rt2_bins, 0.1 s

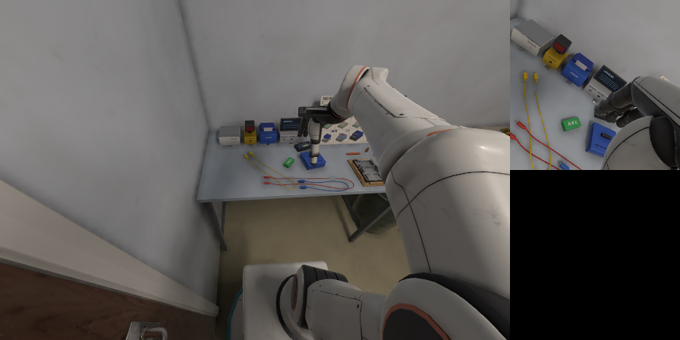R 511 -70 315, 0 0 -100, 100 0 0, 136, tips 21 -16 175, 30 148 177, 6 149 178, -18 150 173, -40 147 146. Base. Camera 21 153 722, 68 -4 -73, -5 -100 0

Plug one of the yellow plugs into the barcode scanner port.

0 127 127 128 128 128 128 0 128 128 128 128 128 128 128 128 128 128 128 128 128 128 128 135 140 128
